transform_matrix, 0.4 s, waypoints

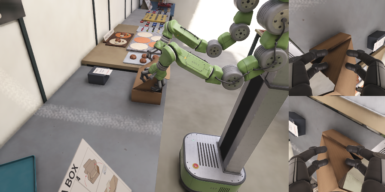R 554 -160 139, 36 27 -89, -81 -38 -44, 43, tips 18 -29 131, 18 29 131, -18 29 131, -18 -30 131. L 549 128 139, 37 -26 -89, 83 -35 45, 41, tips 19 29 131, 18 -29 131, -18 -30 131, -18 30 131. Base. Camera 490 1027 697, 7 -81 -58, -99 -14 7
right matrix: 0.457 -0.815 0.356 0.554 -0.885 -0.378 0.270 -0.160 -0.085 -0.439 -0.895 0.139; gripper: 0.043; thumb: 0.018 -0.029 0.131; index: 0.018 0.029 0.131; middle: -0.018 0.029 0.131; ring: -0.018 -0.030 0.131
left matrix: 0.424 0.826 0.372 0.549 0.901 -0.347 -0.259 0.128 -0.085 0.445 -0.891 0.139; gripper: 0.041; thumb: 0.019 0.029 0.131; index: 0.018 -0.029 0.131; middle: -0.018 -0.030 0.131; ring: -0.018 0.030 0.131
base: 0.000 0.000 0.000

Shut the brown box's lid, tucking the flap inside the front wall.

right matrix: 0.437 -0.832 0.343 0.553 -0.895 -0.362 0.262 -0.164 -0.093 -0.421 -0.902 0.144; gripper: 0.045; thumb: 0.018 -0.030 0.131; middle: -0.018 0.031 0.131; ring: -0.018 -0.026 0.130
left matrix: 0.423 0.827 0.371 0.551 0.902 -0.346 -0.258 0.128 -0.085 0.444 -0.892 0.139; thumb: 0.019 0.028 0.131; index: 0.018 -0.028 0.131; middle: -0.018 -0.029 0.131; ring: -0.018 0.028 0.131
